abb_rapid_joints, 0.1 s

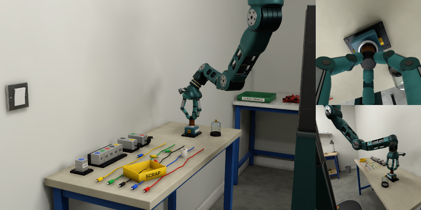R joints 49 34 68 39 -92 105, 454 -334 99, -1 -1 -100, -87 -49 1, 20, tips 0 -18 152, 16 9 152, -15 9 151. Torso joints 824. Base. Camera -99 1541 519, 36 -91 -18, -93 -37 0
MoveAbsJ [49.5,33.7,67.5,38.5,-91.6,105.3], vmax, fine, tool0;
g_MoveTo 19.7;
Set_thumb [0.0,-18.2,151.7];
Set_index [16.0,9.3,152.0];
Set_middle [-15.4,8.9,151.4];
Set_torso [824.2];
Set_base [0.0,0.0,0.0];

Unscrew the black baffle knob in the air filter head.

MoveAbsJ [49.5,41.3,53.0,39.4,-103.0,81.2], vmax, fine, tool0;
g_MoveTo 5.8;
Set_thumb [0.0,-17.2,151.3];
Set_index [14.6,8.3,151.0];
Set_middle [-13.9,7.9,150.5];
